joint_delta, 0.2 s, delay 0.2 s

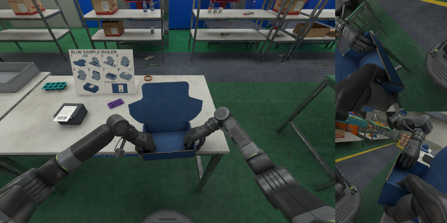R joints 34 21 -29 68 83 -95 -71, 409 -121 819, -29 17 -94, -9 98 20, 9, tips 16 34 124, 21 57 125, 4 60 125, -12 58 121, -28 61 109. L joints 35 34 -50 99 66 -74 -42, 389 110 824, 0 14 -99, -6 99 14, 12, tips 16 -35 123, 21 -60 123, 4 -62 124, -12 -61 122, -27 -64 109. Torso joints 354. Base. Head 0 46. Camera 71 1 1447, 69 0 -72, 0 -100 0

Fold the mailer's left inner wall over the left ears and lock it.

R507487489449500488499491t499505499i500499500m500500500r500500500l501500500 L497503505500509506493488t504465482i499516494m500508497r500500500l500500500 B500500500
